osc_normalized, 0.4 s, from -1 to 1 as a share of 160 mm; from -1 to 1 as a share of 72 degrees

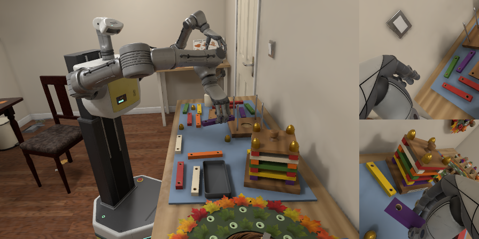R 660 -30 143, 0 -1 -100, 75 -66 0, 19, tips 16 32 134, 25 68 135, 7 67 135, -11 66 132. L 426 524 317, 0 0 -100, -100 0 0, 104, tips 9 10 133, 25 -112 135, 7 -113 135, -11 -113 131. Base. Camera 956 -874 558, -46 78 -42, 88 47 -8

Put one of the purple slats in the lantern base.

[0.121, 0.247, 0.286, 0.000, 0.001, 0.229, 0.92, 0.000, 0.000, 0.000, 0.000, 0.000, 0.000, 0.000, 0.000, 0.000, 0.000, 0.000, 0.000, 0.000, 0.000, 0.000, 0.000, 0.000, 0.000, -1.00, 0.000, 0.000, 0.000, 0.000, 0.000, 0.000, 0.000, 0.000, 0.000, 0.000, 0.000, 0.000, 0.000, 0.000, 0.000]
